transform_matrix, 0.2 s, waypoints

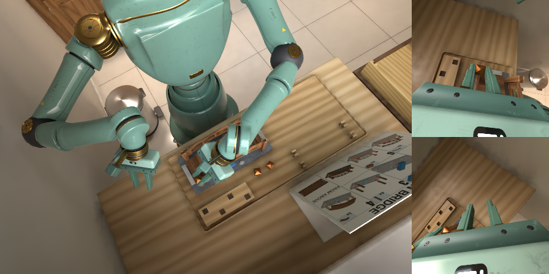R 498 -320 206, 45 -33 -83, -60 -80 -1, 30. L 543 -170 137, 5 -68 -73, -100 -6 -1, 22. Base. Camera 715 -136 923, -34 6 -94, 45 89 -11
right matrix: 0.662 -0.596 0.453 0.498 -0.500 -0.803 -0.326 -0.320 0.558 -0.011 -0.830 0.206; gripper: 0.030
left matrix: 0.037 -0.998 0.049 0.543 -0.728 -0.061 -0.683 -0.170 0.684 -0.011 -0.729 0.137; gripper: 0.022
base: 0.000 0.000 0.000

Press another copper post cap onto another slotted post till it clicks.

left matrix: 0.037 -0.998 0.050 0.544 -0.730 -0.061 -0.681 -0.170 0.682 -0.011 -0.731 0.132; gripper: 0.000
